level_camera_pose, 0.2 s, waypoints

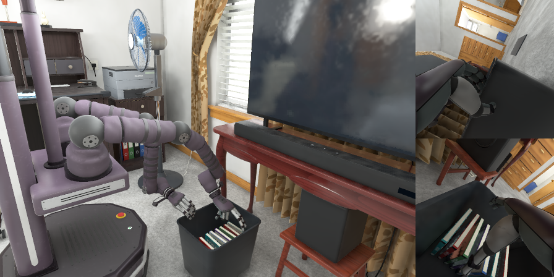R 115 849 1133, 9 99 -10, 74 -14 -66, 114, tips 20 -35 133, 25 145 124, 4 146 134, -8 30 61, -22 31 56. L -79 824 1148, 70 67 -25, -24 55 80, 39, tips 15 -12 140, 21 -68 140, 4 -65 141, -12 -66 136, -27 -68 121. Camera 1090, 1 33 94, 100 -2 0
R529712533509599490574486434114t500500500i500500500m500500500r500500500l500500500 L480706537570567475476555580039t500500500i500500500m500500500r500500500l500500500

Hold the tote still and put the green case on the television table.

R529716533508599491574488434114t500499499 L480706537570567475475555580031t500495500i500504500m500505500r500505500l500505500
